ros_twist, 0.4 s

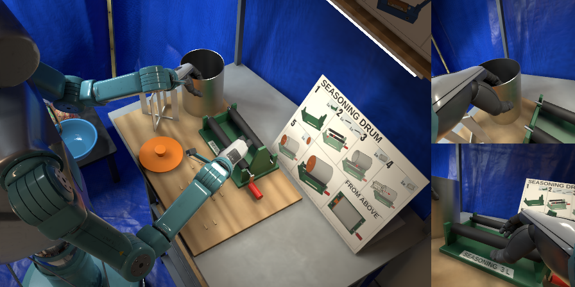R 580 -104 77, 26 59 -76, 95 -2 31, 44, tips 15 17 124, 21 76 125, 4 76 125. L 584 94 151, 47 -25 -85, -57 -82 -7, 19, tips 15 -30 124, 21 -64 125, 4 -64 125. Base. Camera 101 -798 1234, 31 51 -80, 86 -50 1

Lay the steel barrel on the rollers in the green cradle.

right_twist: {linear: {x: 0.000, y: 0.000, z: 0.000}, angular: {x: 0.00, y: 0.00, z: 0.00}}
right_gripper: {position: 0.044}
right_thumb: {thumb_x: 0.000, thumb_y: 0.000, thumb_z: 0.000}
right_index: {index_x: 0.000, index_y: 0.000, index_z: 0.000}
right_middle: {middle_x: 0.000, middle_y: 0.000, middle_z: 0.000}
left_twist: {linear: {x: 0.000, y: 0.000, z: 0.000}, angular: {x: 0.00, y: 0.00, z: 0.00}}
left_gripper: {position: 0.012}
left_thumb: {thumb_x: 0.000, thumb_y: -0.012, thumb_z: 0.000}
left_index: {index_x: 0.000, index_y: 0.012, index_z: 0.001}
left_middle: {middle_x: 0.000, middle_y: 0.010, middle_z: 0.000}
cmd_vel: {linear: {x: 0.000, y: 0.000}, angular: {z: 0.000}}
